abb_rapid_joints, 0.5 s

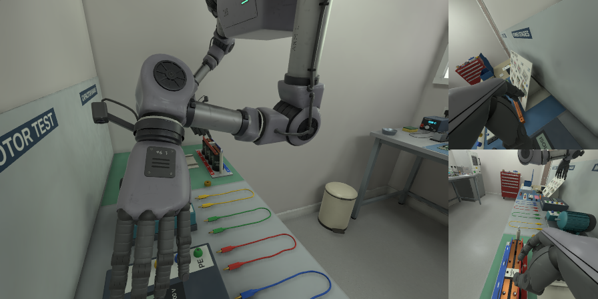R joints -54 60 109 93 -57 -75, 39 -399 152, -44 3 -90, 25 96 -9, 12, tips 15 28 124, 22 66 125, 5 43 74, -11 40 66, -27 38 59. L joints -12 -7 117 -42 -88 81, 356 349 275, 20 -1 -98, -9 -100 -1, 96, tips 15 12 123, 26 -105 124, 5 -106 125, -16 -106 122, -40 -102 103. Torso joints 752. Base. Camera 323 573 499, -33 -86 -39, -94 35 2
T_ROB_R: MoveAbsJ [-53.8,60.1,108.7,93.0,-57.0,-74.8], vmax, fine, tool0;
T_ROB_R: g_MoveTo 12.2;
T_ROB_R: Set_thumb [15.1,27.6,123.8];
T_ROB_R: Set_index [22.2,66.2,125.2];
T_ROB_R: Set_middle [5.0,43.5,73.8];
T_ROB_R: Set_ring [-11.3,40.2,65.7];
T_ROB_R: Set_little [-27.1,37.8,59.0];
T_ROB_L: MoveAbsJ [-11.6,-6.5,117.3,-42.3,-88.3,81.1], vmax, fine, tool0;
T_ROB_L: g_MoveTo 96.0;
T_ROB_L: Set_thumb [15.0,12.0,123.1];
T_ROB_L: Set_index [25.9,-105.4,124.4];
T_ROB_L: Set_middle [5.0,-106.2,125.3];
T_ROB_L: Set_ring [-16.1,-106.3,121.7];
T_ROB_L: Set_little [-39.7,-102.0,103.2];
Set_torso [752.0];
Set_base [0.0,0.0,0.0];

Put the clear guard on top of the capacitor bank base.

T_ROB_R: MoveAbsJ [-56.2,64.9,110.6,93.9,-53.1,-78.1], vmax, fine, tool0;
T_ROB_R: g_MoveTo 31.3;
T_ROB_R: Set_thumb [15.1,13.1,123.8];
T_ROB_R: Set_index [23.5,79.1,125.2];
T_ROB_R: Set_middle [5.0,44.0,73.1];
T_ROB_R: Set_ring [-11.4,40.2,65.8];
T_ROB_R: Set_little [-27.4,38.1,58.5];
T_ROB_L: MoveAbsJ [-11.7,-6.5,117.3,-42.2,-88.4,81.1], vmax, fine, tool0;
Set_base [-0.2,-0.3,0.0];
